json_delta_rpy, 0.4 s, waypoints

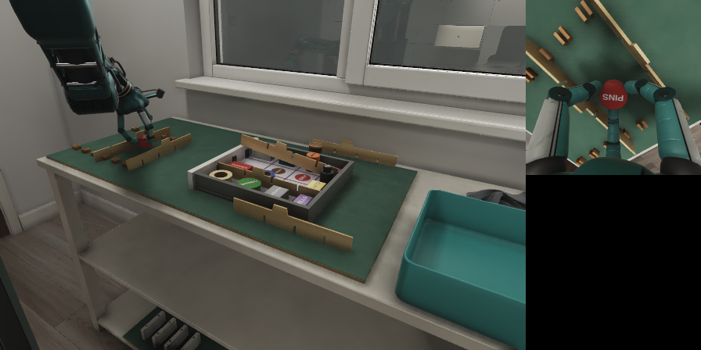R 287 548 58, 19 -5 -98, -69 -71 -10, 38, tips 0 -28 152, 24 14 152, -24 14 152. Base. Camera 58 -484 407, 49 75 -43, 84 -54 1

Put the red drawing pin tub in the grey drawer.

{"arm": {"position": {"x": 13.1, "y": -1.2, "z": 56.1}, "rotation": {"roll": 7.0, "pitch": 9.0, "yaw": -15.3}, "grip": 0.16, "thumb": {"thumb_x": 0.0, "thumb_y": 3.9, "thumb_z": -1.6}, "index": {"index_x": -5.8, "index_y": -3.3, "index_z": -2.1}, "middle": {"middle_x": 5.8, "middle_y": -3.3, "middle_z": -2.1}}}
